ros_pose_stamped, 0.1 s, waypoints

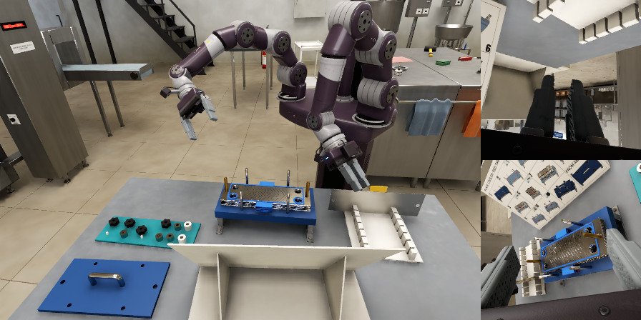R 595 -102 298, 21 81 -54, 46 -57 -68, 93. L 364 327 177, 14 78 -62, -96 25 10, 17. Base. Camera 1003 587 651, -54 -66 -52, -76 65 -4
right_pose: {position: {x: 0.5948, y: -0.1018, z: 0.2975}, orientation: {x: -0.862, y: -0.164, z: -0.205, w: 0.434}}
right_gripper: {position: 0.0935}
left_pose: {position: {x: 0.3637, y: 0.3266, z: 0.1774}, orientation: {x: -0.531, y: 0.725, z: 0.301, w: 0.319}}
left_gripper: {position: 0.0168}
base: {forward: 0.0000, left: 0.0000, turn_left: 0.000}

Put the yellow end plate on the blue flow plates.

right_pose: {position: {x: 0.5946, y: -0.1008, z: 0.2977}, orientation: {x: -0.862, y: -0.160, z: -0.205, w: 0.435}}
right_gripper: {position: 0.0940}
left_pose: {position: {x: 0.3019, y: 0.3210, z: 0.1642}, orientation: {x: -0.757, y: 0.540, z: 0.298, w: 0.217}}
base: {forward: 0.0000, left: 0.0003, turn_left: -0.001}
